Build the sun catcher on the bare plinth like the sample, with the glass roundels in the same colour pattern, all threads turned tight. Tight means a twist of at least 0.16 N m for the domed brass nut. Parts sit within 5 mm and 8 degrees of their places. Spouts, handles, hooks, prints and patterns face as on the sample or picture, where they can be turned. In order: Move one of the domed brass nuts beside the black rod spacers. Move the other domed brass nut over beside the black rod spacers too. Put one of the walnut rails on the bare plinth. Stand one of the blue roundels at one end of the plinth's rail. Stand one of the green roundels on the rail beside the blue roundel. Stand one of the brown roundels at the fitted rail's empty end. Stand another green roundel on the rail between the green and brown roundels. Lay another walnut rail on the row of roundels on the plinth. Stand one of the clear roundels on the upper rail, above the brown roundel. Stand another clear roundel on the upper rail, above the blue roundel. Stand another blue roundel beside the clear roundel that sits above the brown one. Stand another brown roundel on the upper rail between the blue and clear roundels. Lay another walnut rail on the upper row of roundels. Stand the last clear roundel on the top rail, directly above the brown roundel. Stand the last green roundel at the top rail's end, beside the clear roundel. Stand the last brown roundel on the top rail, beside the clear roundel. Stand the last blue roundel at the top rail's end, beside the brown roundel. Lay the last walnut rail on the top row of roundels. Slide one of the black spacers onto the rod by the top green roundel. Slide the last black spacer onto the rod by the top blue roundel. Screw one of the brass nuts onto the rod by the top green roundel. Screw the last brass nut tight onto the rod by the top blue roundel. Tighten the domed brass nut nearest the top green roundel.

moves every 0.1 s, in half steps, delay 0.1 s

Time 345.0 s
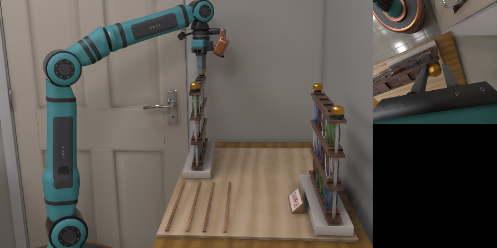C514 R515564719500600500509500600037

R496496498500356500500
R496498499500356500500
R496498498500358500500
R498498499500358500500
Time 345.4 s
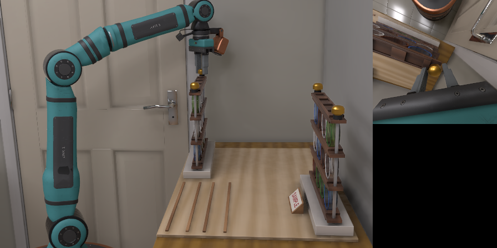C514 R515564719500600500434500575037

R497496497500358500500
R496496498500358500500
R497496499500358500500
R498498498500358502500
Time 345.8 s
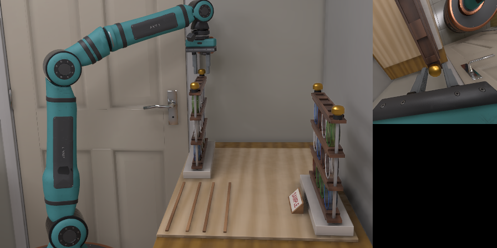C514 R515564719500600499400500505037

R498498500502358502500
R498498500502358500500
R496496498500358500500
R497496498500364500500
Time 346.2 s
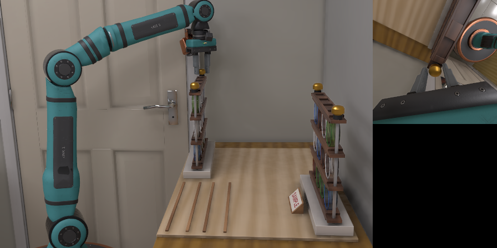C514 R515564719500600500427500432037

R496496498500402500500
R497498499500446500500
R497498499500480500500
hold
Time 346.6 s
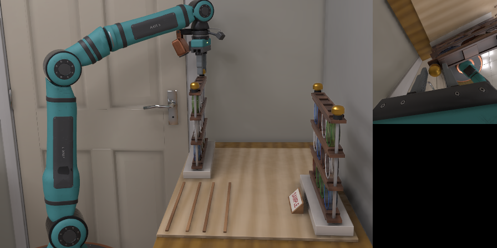C514 R515564719500600500471500404037

hold
hold
R498498499500546500478
R498498499500590500500
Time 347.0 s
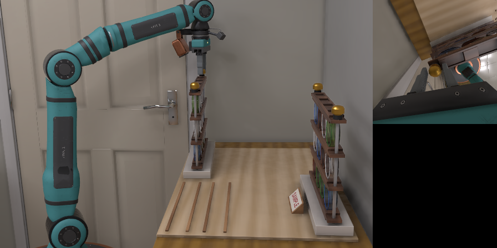C514 R515564719500600500472500404037

R497498499500626500500
R497498499500638500500
R496498498500642500500
R496498499500642500500
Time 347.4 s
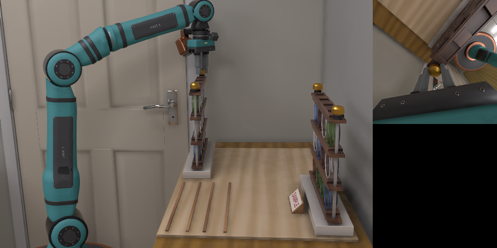C514 R515564719500600500418500442028

R497498498500642500500
R496498499500642500500
R498498500500644500500
R498498498500644500500
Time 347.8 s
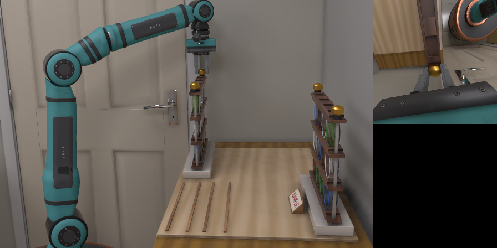C514 R515564719500600500402500519028

R498498499500642500500
R497498499500642500500
R497498500500642500500
R498498499500644500500
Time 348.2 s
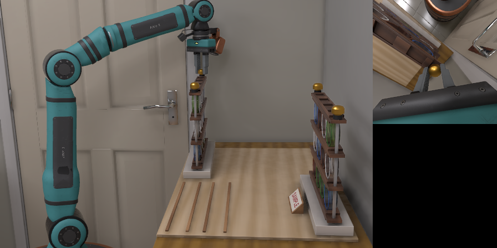C514 R514564719500600500446500584028

R498498499500642500500
R498498499500642500500
R498498498500642500500
R498498498498644500500
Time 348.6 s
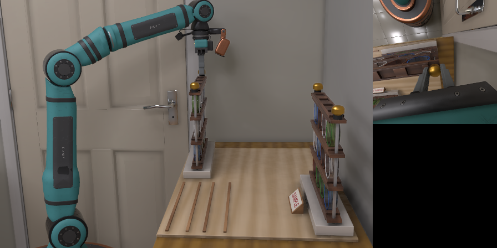C514 R514564719500600500523500597028

R497498499498644501500
R499498498498642501500
R497498497500642500500
R497498498500642500500
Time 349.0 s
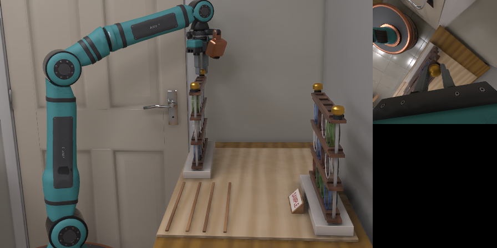C514 R515564719500600500586500551028

R497498497500642500500
R497498497500642500500
R498498498500644500500
R498498498500636500500
